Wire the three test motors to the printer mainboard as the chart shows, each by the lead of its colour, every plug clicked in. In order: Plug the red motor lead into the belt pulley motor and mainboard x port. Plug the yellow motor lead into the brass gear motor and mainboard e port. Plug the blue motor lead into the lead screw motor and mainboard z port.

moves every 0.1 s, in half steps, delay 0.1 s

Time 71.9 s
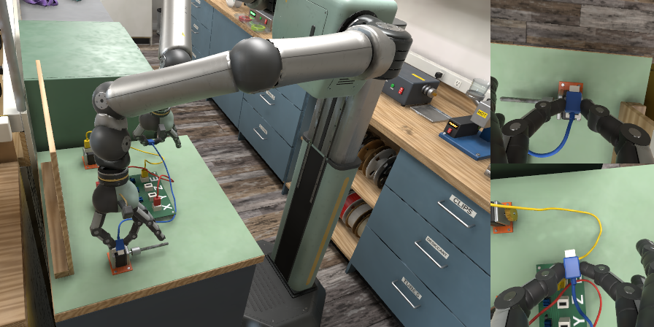C534 R455654491483593532589500545012t500484644i523579645m500514646r477578645e462540529 L455665402508599486411501455012t500517645i523415642m500487646r477415642e517561415

R506478461471500479500t500526486m500462475r500499500 L490494523530500511500i500503502
R506490461468500479500 L489496520530500511500i500503501
R507496462468502482500t500524487m500463477 L493500518527500511500i500501500r500503501
R508500461468502482500t500519491i500499501m500470483r500499501 L496504515521500509500i500501500
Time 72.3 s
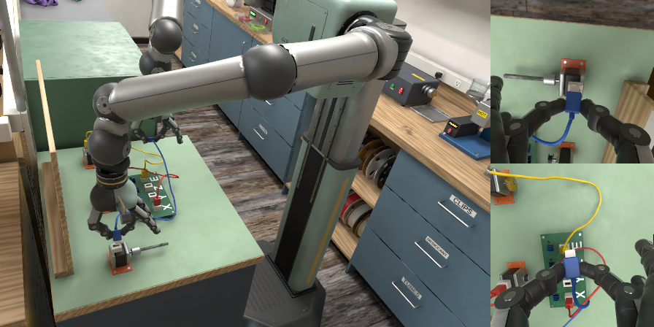C534 R456650482498599510589497545011t500485644i523577645m500514646r477577645e456540540 L453665406501600508411504455012t500517645i523419644m500487646r477420644e522562410

R510504459467500481500t500516493m500473486 L498508512516500505500i500503501
R508516461467500481500t500513494m500477489r500499501 L499506507510500503500
R506532467471502482500t500516493m500473486
R506546477479502488500t500519491i500500499m500470483
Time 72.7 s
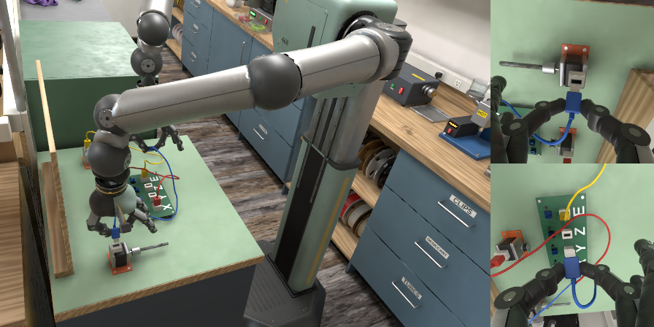C534 R458652472511598487589496545012t500484644i523577646m500514646r477577646e452548550 L452666408497598518411505456012t500517645i523421644m500487646r477422645e523564409

R504558488488500493500t500522489i500501499m500466480r500501500
R505566494t500518492i500500499m500472485r500499500
R502564497t500514494i500500501m500477489e503540480
R503558500t500511496m500481492r500499500
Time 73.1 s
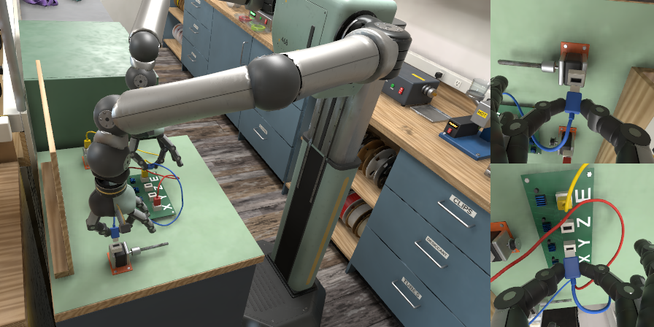C534 R459665469516597480589494545011t500484644i523576645m500513646r477576646e451558549 L451666408497598518411505456012t500517645i523421645m500487646r477422645e523564409

R503546502i500500501r500501500
R502528504i500500499
hold
R502500501
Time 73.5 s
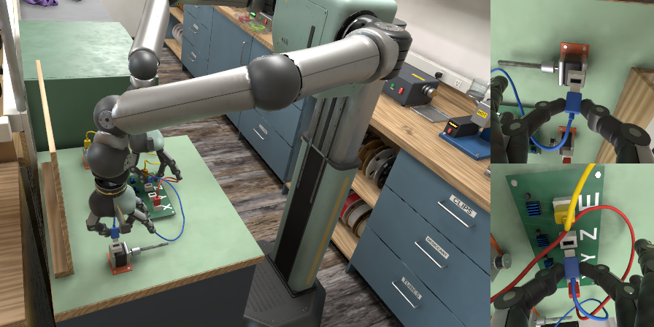C534 R459674469516597480589494545012t500484644i523576646m500514646r477577646e451562547 L452666408497598518411505456012t500517645i523421645m500487646r477422645e523564409

R502498501
hold
hold
hold
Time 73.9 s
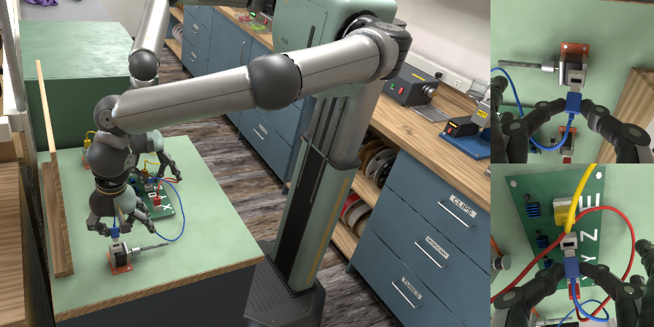C534 R459674469516597479589495545012t500484644i523577645m500514646r477577646e451562547 L452666408497598518411505456012t500517645i523421645m500487646r477422645e523564409

hold
hold
hold
hold
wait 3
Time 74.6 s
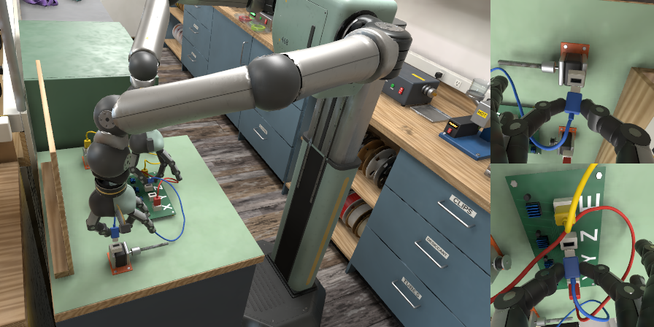C534 R459674469516597479589495545012t500484644i523577645m500514646r477577646e451562547 L452666408497598518411505456012t500517645i523421645m500487646r477422645e523564409

hold
hold
hold
hold
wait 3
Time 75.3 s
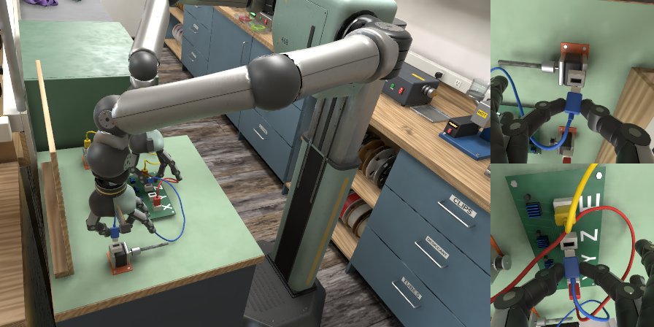C534 R459674469516597479589495545012t500484644i523577645m500514646r477577646e451562547 L452666408497598518411505456012t500517645i523421645m500487646r477422645e523564409

hold
hold
hold
hold
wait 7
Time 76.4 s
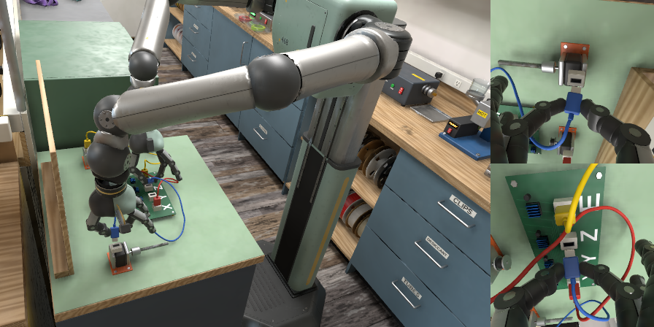C534 R459674469516597479589495545012t500484644i523577645m500514646r477577646e451562547 L452666408497598518411505456012t500517645i523421645m500487646r477422645e523564409

hold
hold
hold
hold
hold
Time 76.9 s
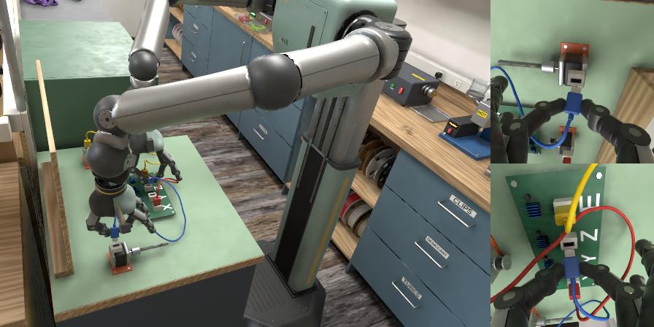C534 R459674469516597479589495545012t500484644i523577645m500514646r477577646e451562547 L452666408497598518411505456012t500517645i523421645m500487646r477422645e523564409

hold
hold
hold
hold
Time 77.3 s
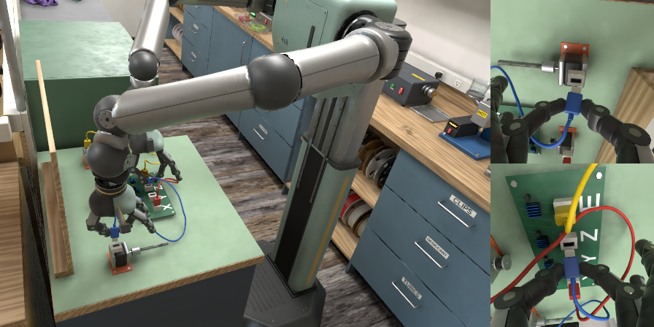C534 R459674469516597479589495545012t500484645i523577645m500514646r477577646e451562547 L452666408497598518411505456012t500517645i523421645m500487646r477422645e523564409

hold
hold
hold
hold
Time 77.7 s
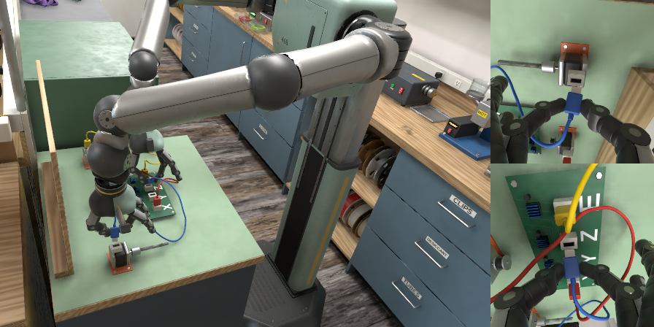C534 R459674469516597479589495545012t500484645i523577645m500514646r477577646e451562547 L452666408497598518411505456012t500517645i523421645m500487646r477422645e523564409

hold
hold
hold
hold
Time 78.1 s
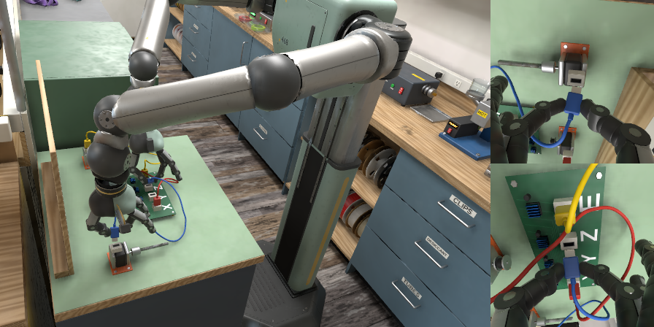C534 R459674469516597479589495545012t500484645i523577645m500514646r477577646e451562547 L452666408497598518411505456012t500517645i523421645m500487646r477422645e523564409

hold
hold
hold
hold
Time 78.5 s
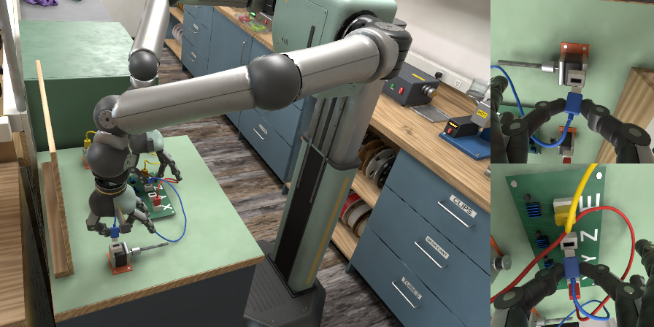C534 R459674469516597479589495545012t500484645i523577645m500514646r477577646e451562547 L452666408497598518411505456012t500517645i523421645m500487646r477422645e523564409

hold
hold
hold
hold
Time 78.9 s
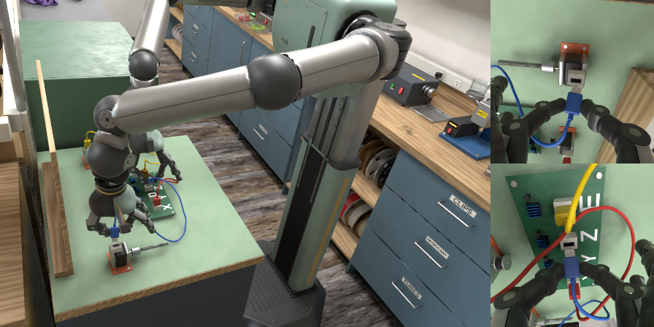C534 R459674469516597479589495545012t500484645i523577645m500514646r477577646e451562547 L452666408497598518411505456012t500517645i523421645m500487646r477422645e523564409

hold
hold
hold
hold
R507502495498500503500 L503500510498500503500
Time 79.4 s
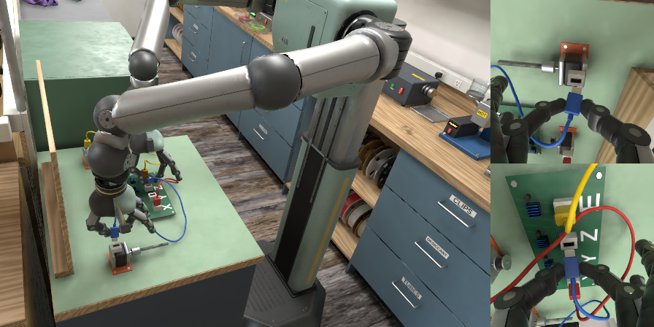C534 R459674469516597479589495545012t500484645i523577645m500514646r477577646e451562547 L452666408497598518411505456012t500517645i523421645m500487646r477422645e523564409

R510504487496500505500 L502502517498500506500
R514504486497500508500 L502504517498498506500
R513504487497500508500 L502504514498498506500
R508510493 L503506510
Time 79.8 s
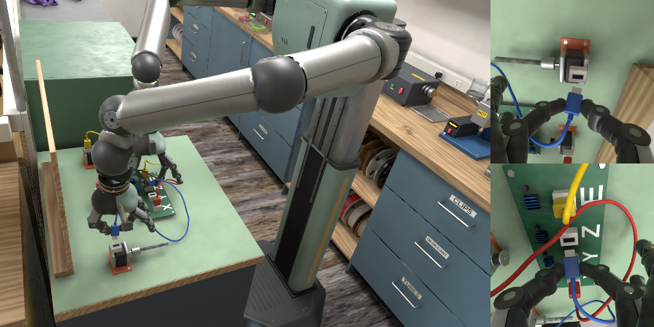C534 R461675466512597477589499545012t500484645i523577645m500514646r477577646e452563546 L451667410493598516411501455012t500517645i523421645m500487646r477422645e526564406

R502514501 L503510502499500502500
R499512504 L503512500
R498508506 L503508500
R496500512 L507502495
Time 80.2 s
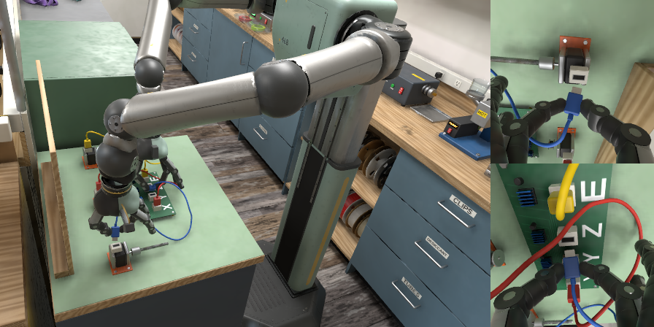C534 R461678466511597477589500545012t500484645i523577645m500514646r477577646e452565545 L451670411492598516411500455012t500517645i523421645m500487646r477422645e526566405

R495492516 L510496490
R495488516 L510494490
R495490516 L509494492t500487495i500501501m500517493
R495496516 L509496492m500518492
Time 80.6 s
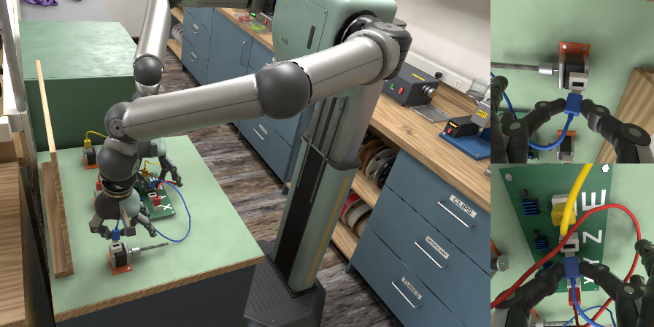C534 R460677468511597477589500545012t500483645i523577645m500514646r477577646e451564548 L452669409492598516411500455012t500517645i523421645m500487646r477422645e527565404

R495498516t500515494i500501500m500477489r500501499 L509498492t500484493i500501500m500522489
Rt500518492m500473486 Lt500487495i500501500m500518492
Rt500515494i500500501m500477489 Lt500484494m500522490
R504494498t500518492m500473486 L500494503t500482492m500526487
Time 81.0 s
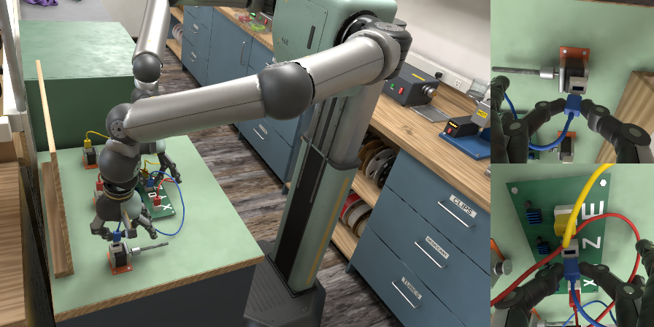C534 R459676470511597477589500545012t500484644i523578645m500513646r477577645e451564550 L453669408492598516411500455012t500517645i523423645m500487646r477422645e528565404

R505490494t500520490i500499500m500469483 L499490507t500479490m500529484
R504486495t500523489m500466480 L499486507t500477488m500533481
R504486501t500518492i500499500m500473486r500498501 L502486504t500478489m500531482
R503488502t500512495i500499501m500481491 L503488502t500484493i500502501m500523489r500503501
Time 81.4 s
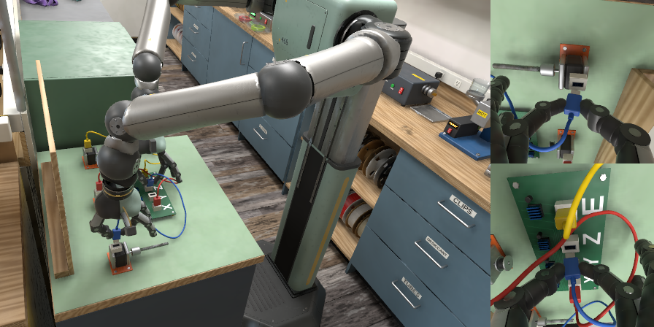C534 R459675469511597477589500545011t500484644i523577645m500513646r477578645e451563549 L453667408492598516411500455011t500516644i523423645m500487646r477422645e527564404

R500490503r500499501 L503490502t500488495m500518492r500502501
Ri500501500 Li500501500
Rr500501500 L503496502i500499500r500499500
hold
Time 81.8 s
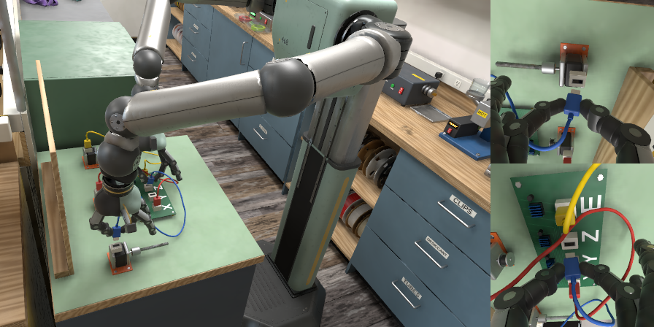C534 R459673470511597477589500545012t500484644i523577646m500514646r477577646e451562550 L453666408492598516411500455012t500516644i523424646m500486646r477424646e528563403

hold
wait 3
L502498504
hold
hold
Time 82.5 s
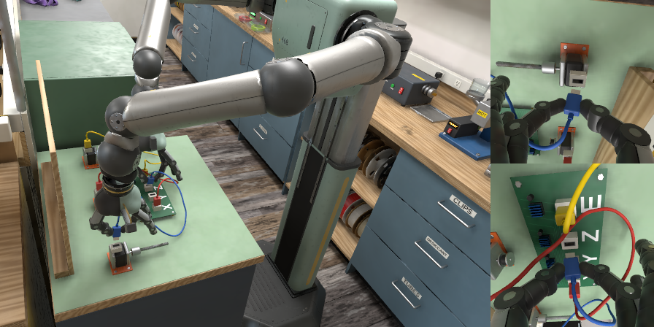C534 R459673469511597477589500545012t500484644i523577646m500514646r477577646e451562550 L453666408492598516411500455012t500516644i523423646m500486646r477423645e528563403

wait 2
R497500508501500496500 L502498497501500496500
R494500513503500492500 L502500491503500490500
R490500515505500491500 L502502488506498487500
R492502514505500491500 L500500490506498487500
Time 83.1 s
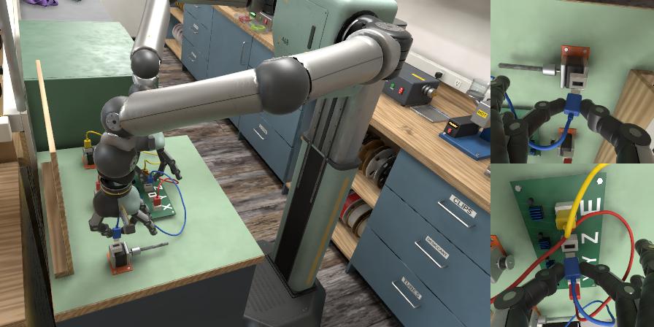C534 R458674471515596478589496545012t500484644i523577646m500514646r477577646e451562550 L453666407497598518411505455012t500516644i523423646m500486646r477423645e523565409

L502498491506498489500
R503502502 L502496494505500491500
R504504498 L504498498
R504504498 L502500507
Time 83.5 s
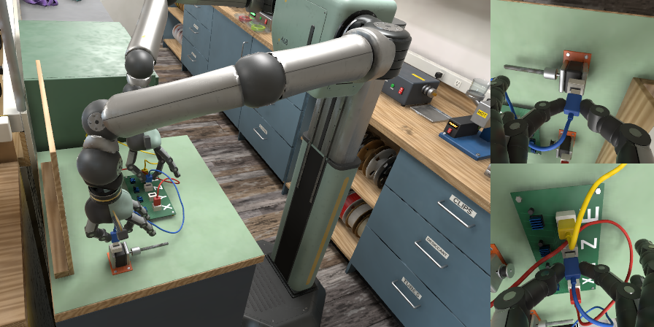C534 R457674472518596480589492545012t500484644i523577646m500514646r477577646e451563550 L452667405505598522412514454012t500516644i523423646m500486646r477423645e515568419

R504504498 L505504507
R504504498 L505504507
R503506500 L503504505
R502504501 L503504505
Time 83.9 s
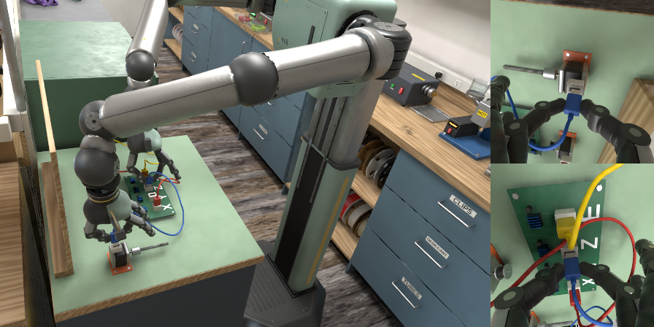C534 R458676471518596480589493545012t500484644i523577646m500514646r477577646e451564549 L452668405505598522412514454012t500516644i523423646m500486646r477423645e515569420

R502504504 L505504507
R501504508t500515494m500476489 L506504505499498502500
R500504510t500518492m500473486 L509504502498498503500t500486495m500521491
R497504510t500520491m500469483 L511504499499500504500t500484493i500499499m500525488
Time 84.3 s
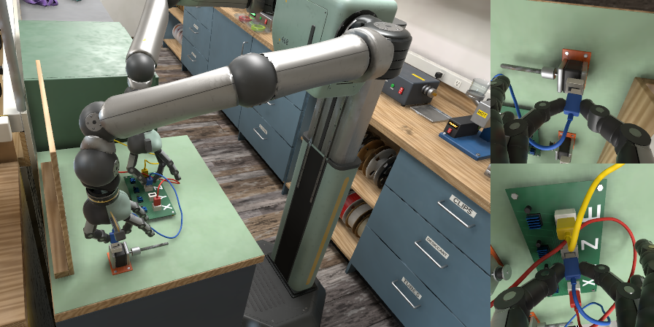C534 R458676472518596480589493545012t500484644i523577646m500514646r477577646e451564549 L452668406503598521412513454012t500516644i523423646m500486646r477423645e516569418

R497504510t500523489m500466480 L514504496499500504500t500481491m500528485
R498504512502500501500t500525487m500463477e501496498 L512504494498500503500t500478490m500532483
Rt500526486m500461475 L511506493498500503500t500476488m500535479
R499504507 L511506493t500474486m500538476
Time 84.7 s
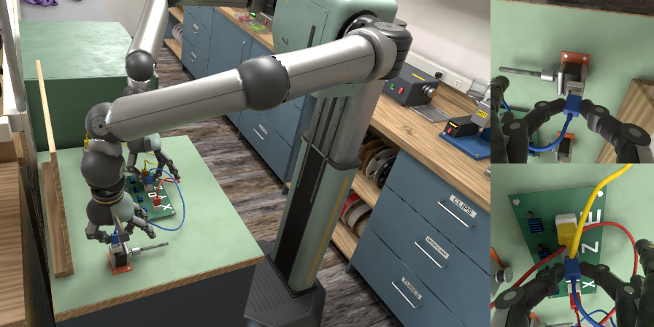C534 R457676473517596480589493545011t500485644i523577646m500514646r477577646e451563550 L452668405500598520412509454011t500516644i523422645m500486646r477423645e520568413

hold
L508506496498500499500t500475487
hold
hold
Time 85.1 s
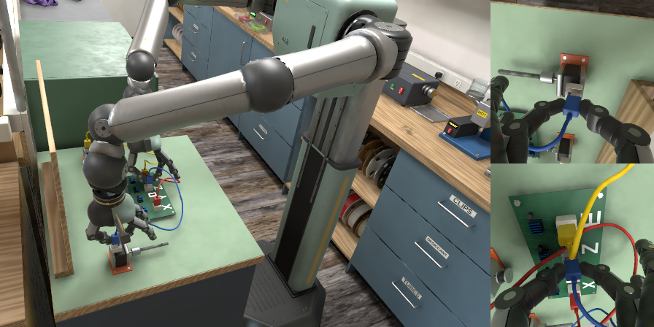C534 R457676473518596480589493545011t500485644i523577646m500514646r477577646e451563550 L453669404499598520411509454011t500515644i523422645m500486646r477423645e520567412

hold
L508500499
L508494499
L507488498
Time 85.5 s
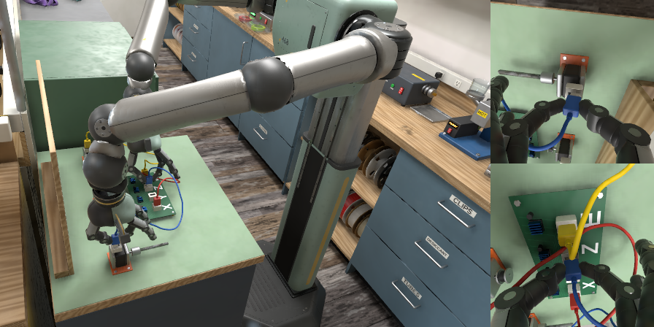C534 R457676473518596480589493545011t500485644i523577646m500514646r477577646e451563550 L453668404500598520411509454011t500515644i523422645m500486646r477423645e521567411

L506484499498500499500
L501486508495500496500t500480491i500502501m500532483r500501500
L500492513493500492500t500486494i500504502m500524489r500503501
L496496515490502490500t500489496i500503501m500519492r500502501
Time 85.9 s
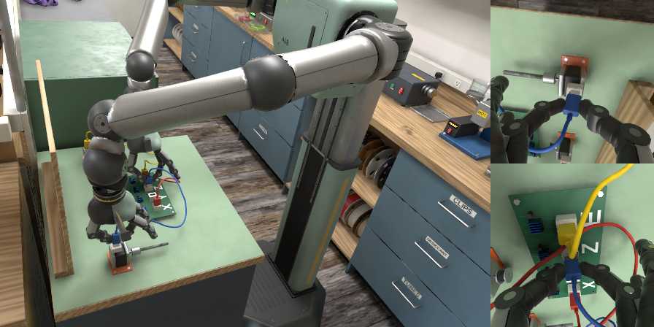C534 R457676472518596480589493545011t500485644i523577646m500514646r477577646e451563550 L453666404502598517412510454011t500515644i523423645m500486646r477424646e519566414

L495498516486502489500i500501500r500499500
L496500517486500489500i500499499
L499498514487500490500
L500498513489500491500
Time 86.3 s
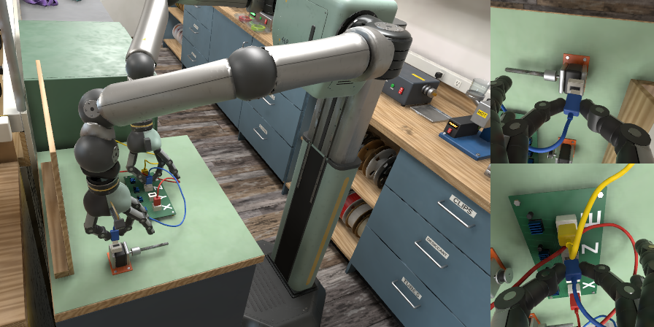C534 R457676473518596480589493545011t500485644i523577646m500514646r477577646e451563550 L452666406510599509412513454012t500516644i523424646m500486646r477423646e511568425

L500498510492500494500
L504498508495500496500
hold
hold
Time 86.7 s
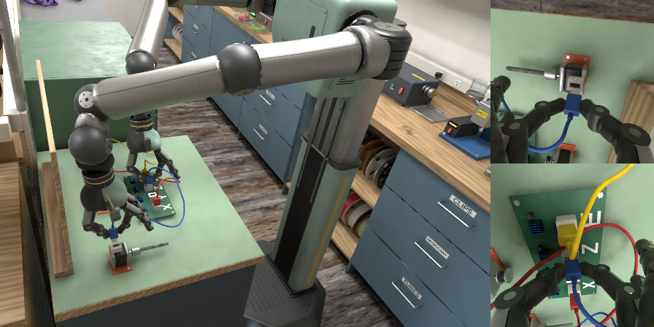C534 R457676473518596480589493545011t500485644i523577646m500514646r477577646e451563550 L451666407514599504413514453012t500516644i523424645m500486646r477423646e508570431

L506498502
hold
hold
hold
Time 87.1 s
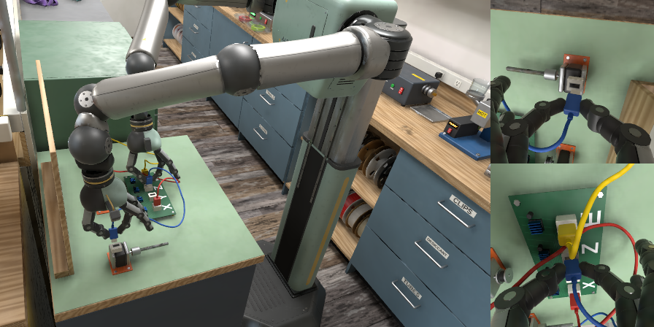C534 R457676473518596480589493545011t500485644i523577646m500514646r477577646e451563550 L451666407514599504413514453012t500516644i523424645m500486646r477423646e508570432

hold
L509498505
L511496506
hold
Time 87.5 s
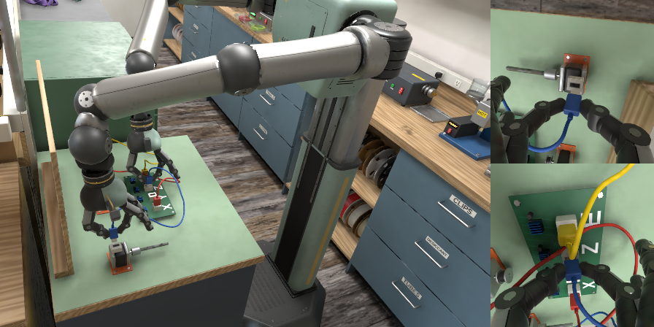C534 R457676473518596480589493545011t500485644i523577646m500514646r477577646e451563550 L451666408514599504413514453012t500516644i523424645m500486646r477423646e509569431

hold
hold
L510500497
L512502492
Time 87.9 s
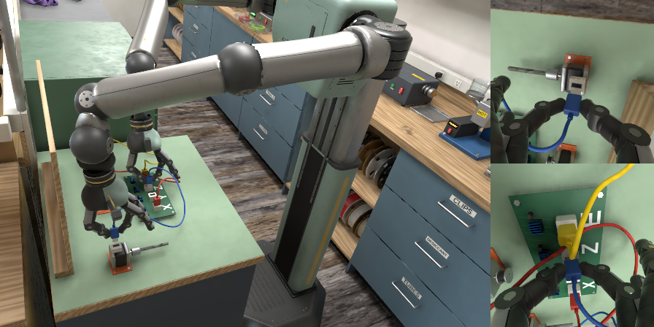C534 R457676473518596480589493545011t500485644i523577646m500514646r477577646e451563550 L451666408514599504413514453012t500516644i523424645m500486646r477423646e509569430

L511502496
L509502502
L506500505
hold
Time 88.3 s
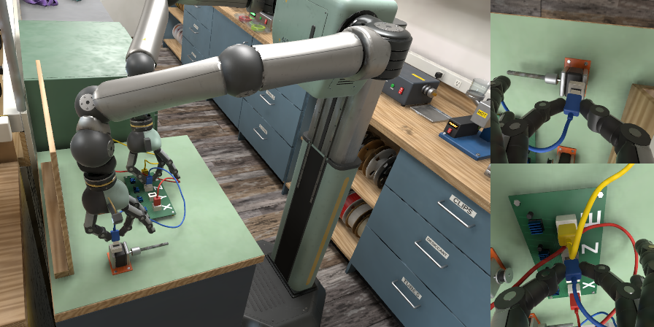C534 R457676473518596480589493545011t500485644i523577646m500514646r477577646e451563550 L452667406514599504413514453012t500516644i523424645m500486646r477423646e509569430

hold
hold
L506502505500502500500
L505504507
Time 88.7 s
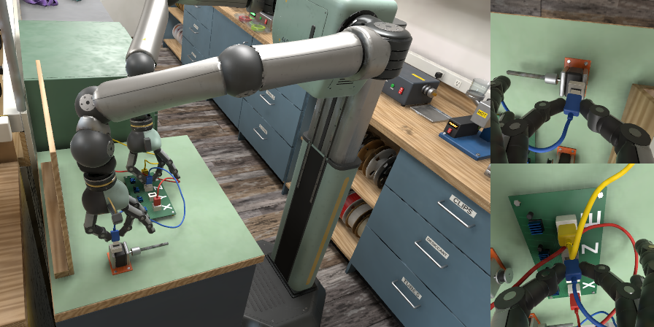C534 R457676473518596480589493545011t500485644i523577646m500514646r477577646e451563550 L452667406514599504413514454012t500516644i523424645m500486646r477423646e509570430

L505504507
L505502507
L505504507e495518516
L505504507499500502500
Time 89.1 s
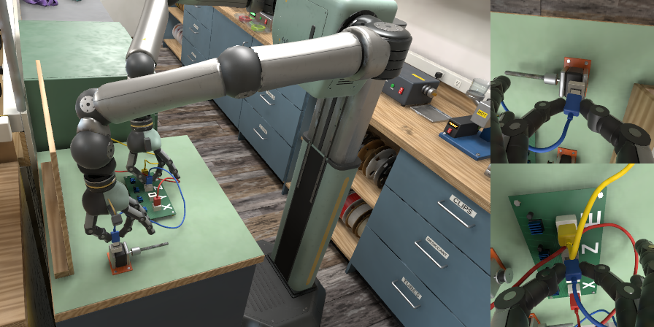C534 R457676473518596480589493545011t500485644i523577646m500514646r477577646e451563550 L452668407514599504412514454012t500516644i523424645m500486646r477423646e509571431

L509504502502500504500
L512500494504500508500i500499500
L515500491507500511500t500486495m500521491r500499499
L516500487513500513500t500484493i500499500m500525488
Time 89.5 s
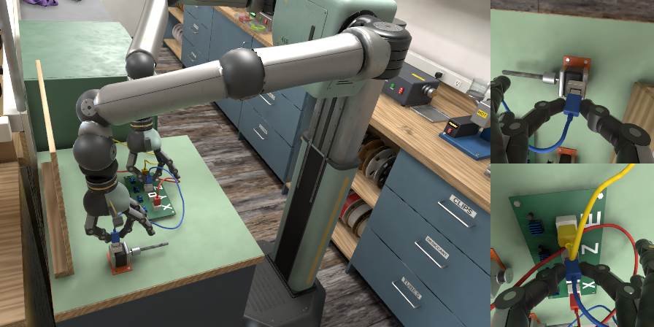C534 R457676473518596479589493545011t500485644i523577646m500514646r477577646e451563550 L452669407510599505412511455012t500516644i523423645m500486646r477423646e513569422

L516502487516500512500t500481491m500528485
L514504486515500510500t500479490m500532482
L512504492509500505500t500476488m500535479
Lt500474486m500538476
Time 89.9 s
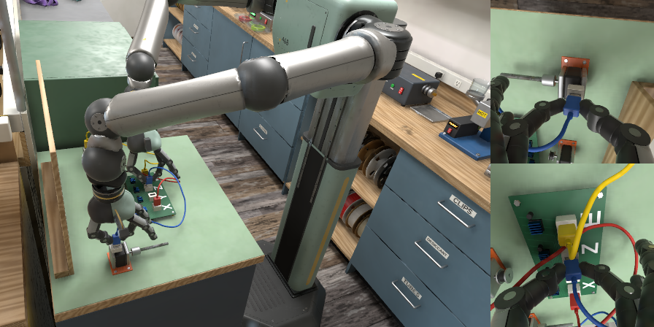C534 R457676473518596480589493545011t500485644i523577646m500514646r477577646e451563550 L453669404502599516411509456011t500516644i523422645m500486646r477422645e519569413

hold
hold
hold
L507502498
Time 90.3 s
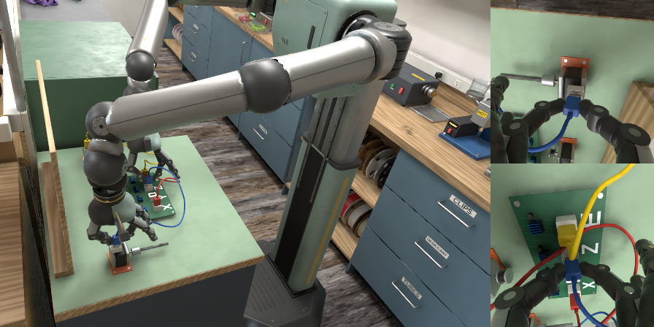C534 R457676473518596480589493545011t500485644i523577646m500514646r477577646e451563550 L453669404502599517411509456011t500515644i523422645m500486646r477422645e519569413

hold
R499504504502500497500 L510510500501498493500
R500506503504500495500 L507510501503500490500
R502510501504500495500 L502508504
